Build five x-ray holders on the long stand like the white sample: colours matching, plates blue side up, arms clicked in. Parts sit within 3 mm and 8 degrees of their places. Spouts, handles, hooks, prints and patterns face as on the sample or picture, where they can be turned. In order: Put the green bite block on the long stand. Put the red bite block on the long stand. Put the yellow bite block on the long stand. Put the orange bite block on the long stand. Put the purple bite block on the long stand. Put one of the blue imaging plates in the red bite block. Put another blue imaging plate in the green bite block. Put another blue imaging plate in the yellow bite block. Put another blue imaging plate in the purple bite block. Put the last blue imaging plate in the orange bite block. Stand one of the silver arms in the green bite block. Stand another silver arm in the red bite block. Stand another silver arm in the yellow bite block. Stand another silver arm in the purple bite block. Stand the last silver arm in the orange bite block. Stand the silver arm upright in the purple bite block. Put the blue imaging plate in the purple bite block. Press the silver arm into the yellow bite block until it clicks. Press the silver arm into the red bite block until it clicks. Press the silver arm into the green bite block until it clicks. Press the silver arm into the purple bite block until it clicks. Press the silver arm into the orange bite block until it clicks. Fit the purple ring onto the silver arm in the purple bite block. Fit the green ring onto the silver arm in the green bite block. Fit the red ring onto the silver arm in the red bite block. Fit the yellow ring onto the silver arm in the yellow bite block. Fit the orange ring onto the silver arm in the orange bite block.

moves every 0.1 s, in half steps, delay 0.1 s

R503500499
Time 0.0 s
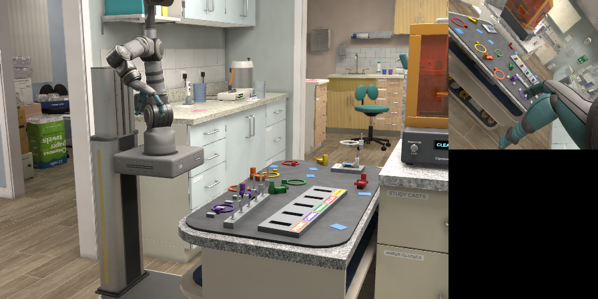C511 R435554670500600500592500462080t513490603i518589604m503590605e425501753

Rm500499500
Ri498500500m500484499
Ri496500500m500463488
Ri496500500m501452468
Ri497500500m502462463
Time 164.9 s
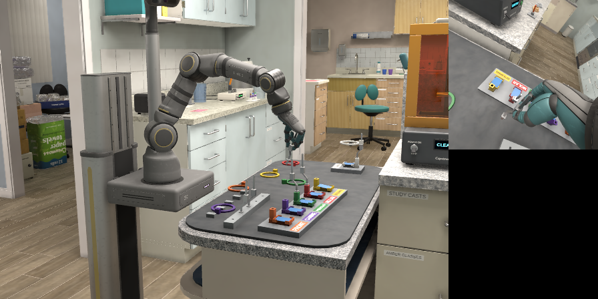C511 R552577638488592538574534442002t513530604i514551605m505538553e474517680

R520496517495546496500
R520500517495546496500
R520504517495544496500
R520508517493544496500
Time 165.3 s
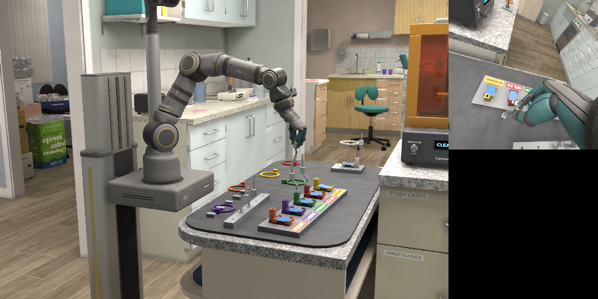C511 R556576642502593536552530420002t513530604i514551605m505538553e473517687

R518512516491544495500
R519516519490546497500e521528555
R519518519489546496500e526536557
R519520519489544496500e531544556
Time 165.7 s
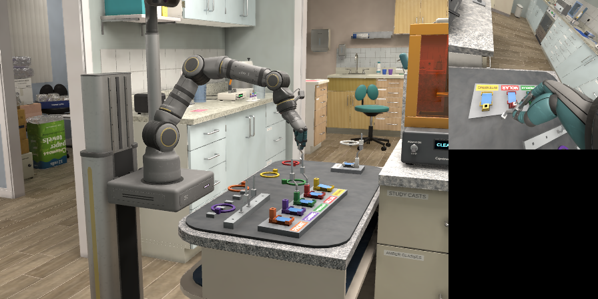C511 R560579645514595529528524407002t513530604i514551605m505538553e477522696

R519520519488544498500e530546551
R519518519488544498500e534550544
R521518519487544500500e536554539
R520520517487544502500
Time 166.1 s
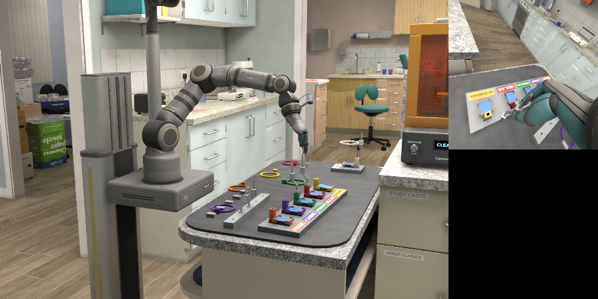C511 R564582648522596517502517401002t513530604i514551605m505538553e483531704

R520520517487544502500
R520520517487544502500
R522518517487542502500
R522518517486542504500
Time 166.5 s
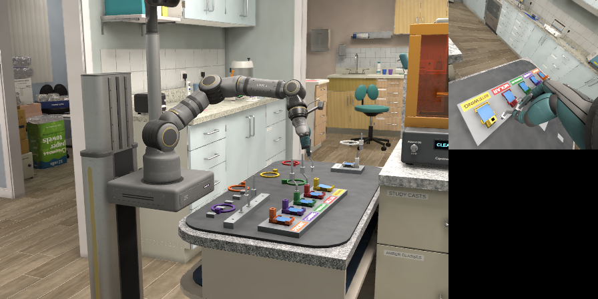C511 R567585651523597504478509403002t513530604i514551605m505538553e488539707

R519516514490536505500
R513514511492528504500
R509508505495518503500
hold
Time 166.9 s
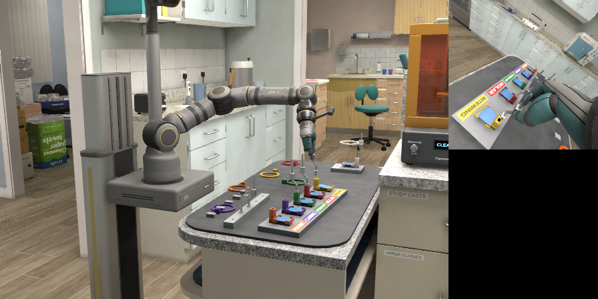C511 R571589654520598491454501411002t513530604i514551605m505538553e497550704

R500500500
hold
hold
hold
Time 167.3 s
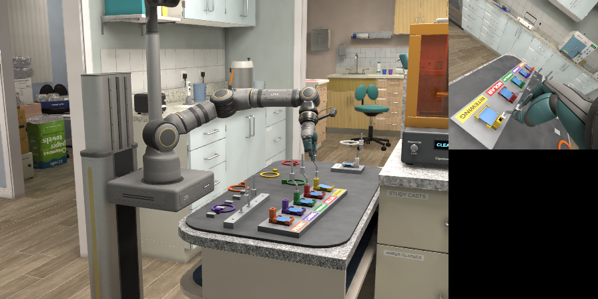C511 R571589654519598490452500412002t513530604i514551605m505538553e497550704

hold
hold
R499498496
hold
hold
R499500497
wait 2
R497500501499504497500
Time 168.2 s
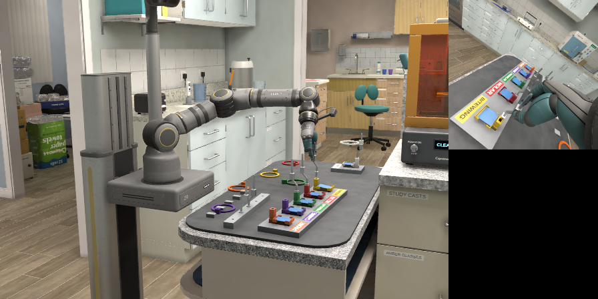C511 R571589654519598490452500412002t513530604i514551605m505538553e497550703

R497502503497506495500
R497508503495506494500
R497512503495504496500
R497518501
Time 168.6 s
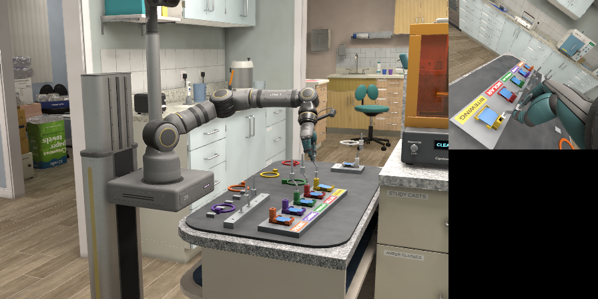C511 R571590654521597487450500414002t513530604i514551605m505538553e496551705

R498518499
R501514498
hold
hold
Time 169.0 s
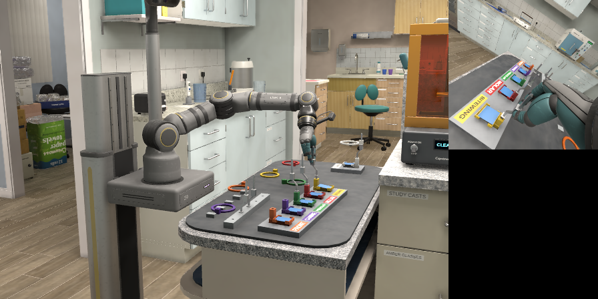C511 R571593654521597486449499414002t513530604i514551605m505538553e496552706

hold
R498506499
R498512499
R499512497
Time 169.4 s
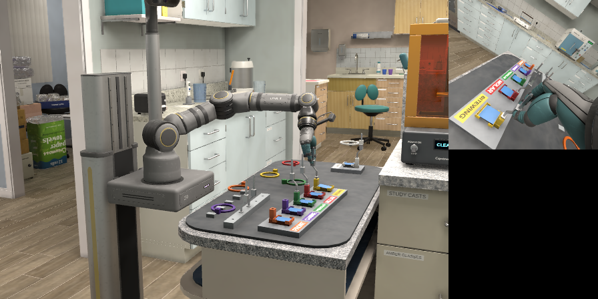C511 R571594655521597486449499414002t513530604i514551605m505538553e496552706

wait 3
Rt500505499i500495499
Rt501500500i500499500
Rt500499500i500501500
Rt500498500i500502500
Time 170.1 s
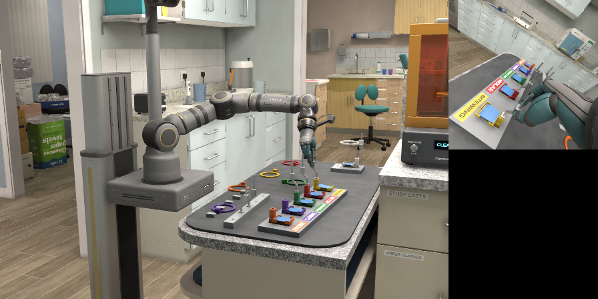C511 R571595654521597486449499414003t513528605i513551605m505538553e496552706

Rt500498500i500502500
Rt500497500i500503500
Rt500493500i500506500m500500502
Ri500505500m500499506
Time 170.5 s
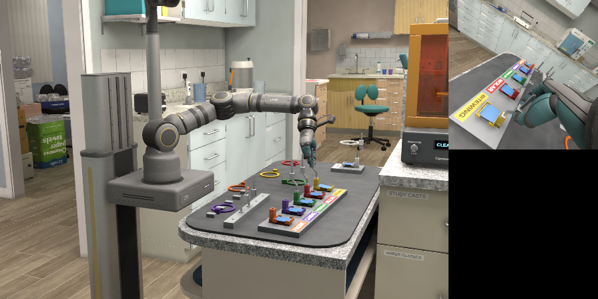C511 R571595654521597486449499414008t513525605i513555605m505538553e496553706

Rm500498506
Rm500499506
Rm500500504
Rm500501503
